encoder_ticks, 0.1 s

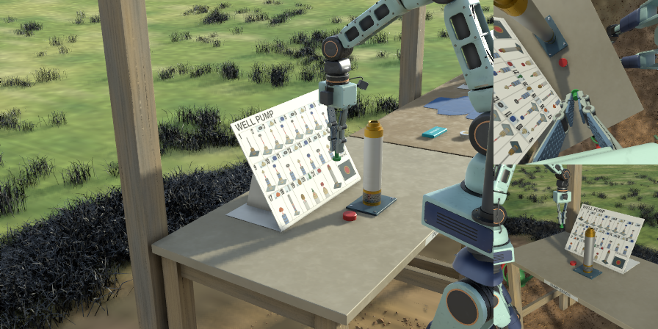R joints -16 18 2 107 -1 55 104, 458 139 1076, 0 0 -100, -100 -9 0, 11. Torso joints 423. Base. Camera -872 1195 1656, 81 -46 -35, -51 -86 -4
1862,2254,2070,3265,2041,2674,3226,11,423,0,0,2048

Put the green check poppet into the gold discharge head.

1913,2247,2050,3230,2045,2716,3154,0,423,0,0,2048
